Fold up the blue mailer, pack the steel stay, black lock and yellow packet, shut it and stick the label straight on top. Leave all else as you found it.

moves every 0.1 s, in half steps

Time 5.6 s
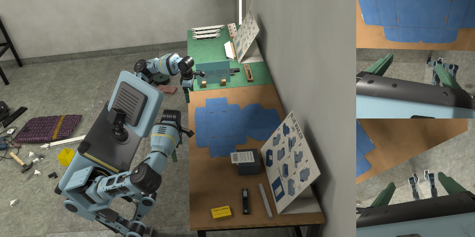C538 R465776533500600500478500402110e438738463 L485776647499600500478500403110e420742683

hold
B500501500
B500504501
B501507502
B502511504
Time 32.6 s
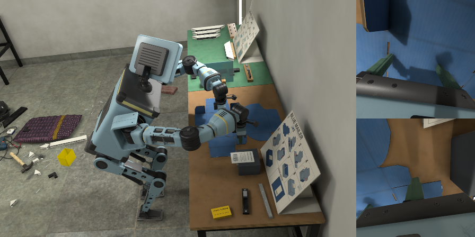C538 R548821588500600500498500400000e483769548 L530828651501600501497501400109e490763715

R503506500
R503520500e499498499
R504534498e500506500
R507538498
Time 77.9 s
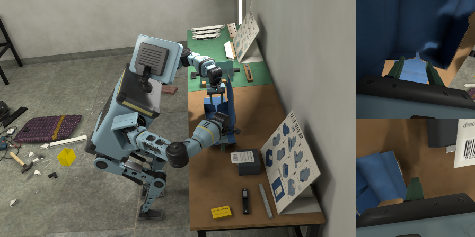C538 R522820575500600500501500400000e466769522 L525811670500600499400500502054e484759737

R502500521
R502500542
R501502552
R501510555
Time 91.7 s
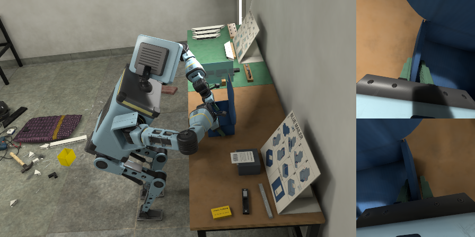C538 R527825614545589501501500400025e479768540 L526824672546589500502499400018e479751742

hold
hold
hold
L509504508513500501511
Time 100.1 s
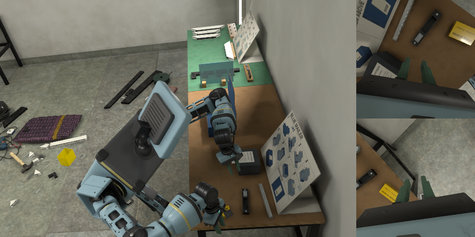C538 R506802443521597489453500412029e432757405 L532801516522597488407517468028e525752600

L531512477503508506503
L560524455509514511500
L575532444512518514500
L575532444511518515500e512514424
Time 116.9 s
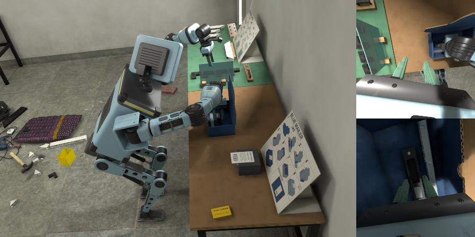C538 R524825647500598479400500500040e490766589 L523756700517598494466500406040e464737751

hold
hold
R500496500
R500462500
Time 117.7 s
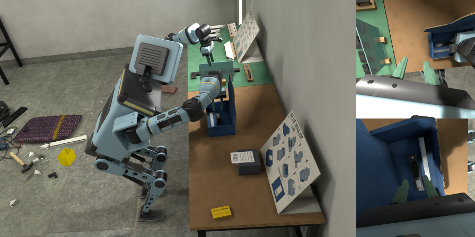C538 R523803645501598480400500499042e489757589 L523756700517598494466500406040e464737751

R493450424499498501540
R491480400499498501540
R489500393500498500540
R489508390500498500540
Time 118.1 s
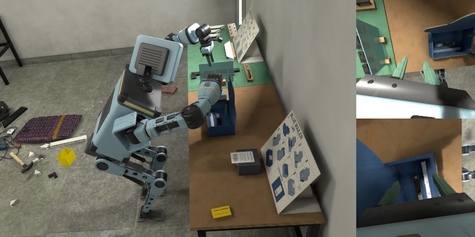C538 R522800624501598479400501498091e488752569 L523756700517598494466500406040e464737751

R489510390499498501526
R490510391500498503500
R489510390500498503500e468506407
R489510390499498501500e461506408
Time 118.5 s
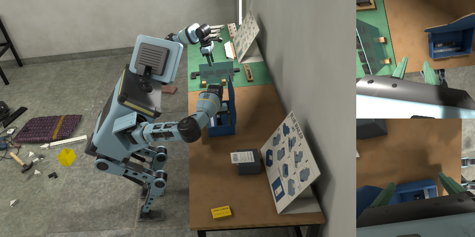C538 R519802600501598479400500496110e482754547 L523756700517598494466500406040e464737751

R489510390500496500500e456508412
R489508393
R489508390
R490508391499498501500
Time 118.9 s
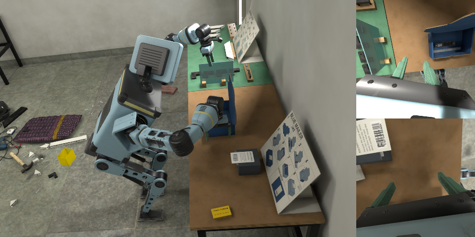C538 R517803577502598480400500494110e472757528 L523756700517598494466500406040e464737751

R488510392
R488510392500498500500
R490510391500496500500e439516442
R490510391e438512449
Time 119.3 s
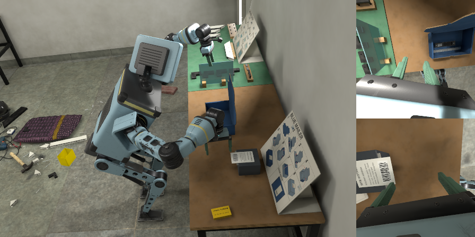C538 R515805553502598480400500492110e459761514 L523756700517598494466500406040e464736751

R489510390497498500500
R489510390
R489506390500498500500
R488508392500498500500
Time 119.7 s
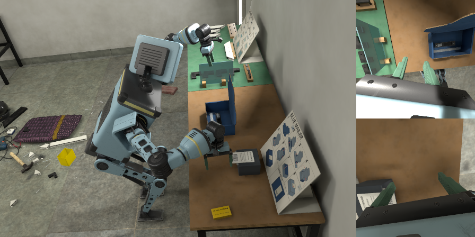C538 R513807529502598480400500490110e447765505 L523756700517598494466500406040e464737751

R488510392500498500500
R490510391499496499500
R489510390
R488508392499498501500e466506490
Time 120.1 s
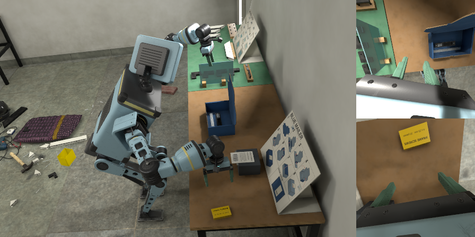C538 R511810506503598480401500488110e437769500 L523756700517598494466500406040e464737751

R488508392499498501500e471504490
R489508390e477506493
R489510393499498499500e484506494
R492508428
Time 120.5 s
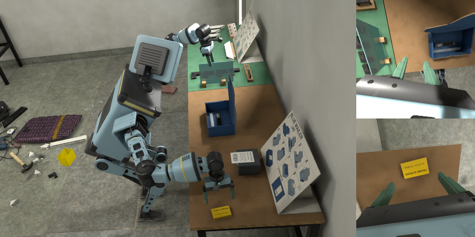C538 R509812483503598480401500487110e432770499 L523756700517598494466500406040e464737751

R496502472
hold
hold
R501500501
hold
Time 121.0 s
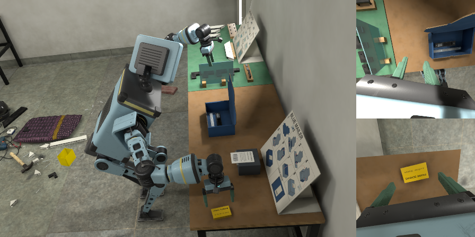C538 R509812482503598479401500486110e431770498 L523756700517598494466500406040e464736751

R501512501
R501540499
R500558497
R500552497500498500500
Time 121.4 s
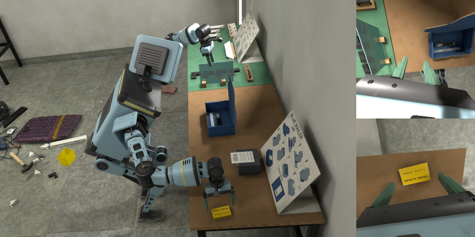C538 R509819482503598479401500487110e431772498 L523756700517598494466500406040e464736751

R501538499
R500532500
R500526500
R500514500
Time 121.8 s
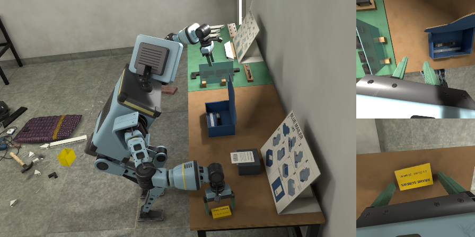C538 R509826482503598479401500486110e431773498 L523756700517598494466500406040e464736751

hold
hold
R500500500500500500460
R500500500500500500460
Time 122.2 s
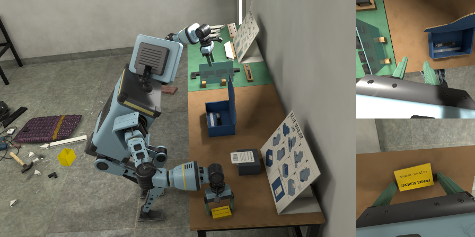C538 R509827482503598479401500486098e431774498 L523756700517598494466500406040e464736751

R500500500500500500460
R500500500500500500460
R500500500500500500490
R500500500500500500490
R500500500500500500490
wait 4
R502454504
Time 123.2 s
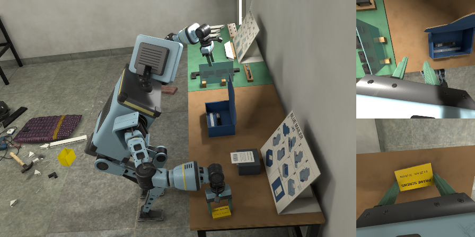C538 R509827482503598479401500486084e431774498 L523756700517598494466500406040e464736751

R504414514500496500500
R508416548500486500500
R513448581501478501500
R516472601501474501500e514486505 Le500502500
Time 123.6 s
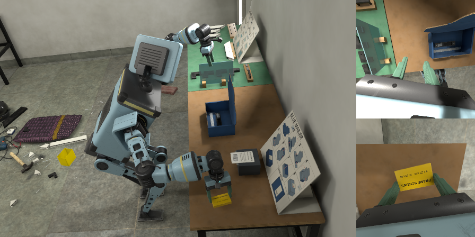C538 R511811491505598480403501477084e432771499 L523756700517598494466500406040e464736751

R517486607500472500500e520484507
R517490610500470500500
R517492610501470501500
R517492612501470501500
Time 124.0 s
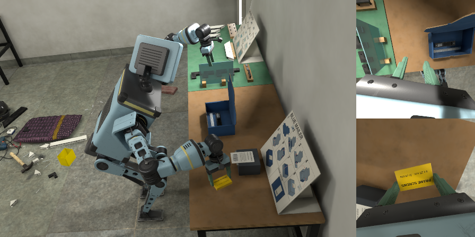C538 R514809514509598481410500456084e437768500 L523756700517598494466500406040e464737751

R517492612500472500500
R515490611500472500500e545484522
R517490610501470501500e545476525
R517490610503470500500
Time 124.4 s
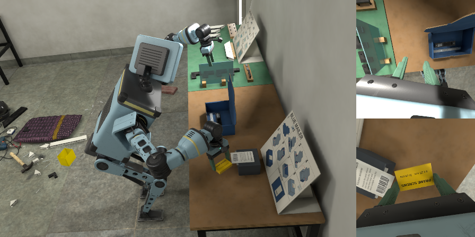C538 R517807538513598483422500438084e447764505 L523756700517598494466500406040e464737751

R517492610501470499500
R515490611500470500500
R515490611500470500500
R517490610500472500500e559482551
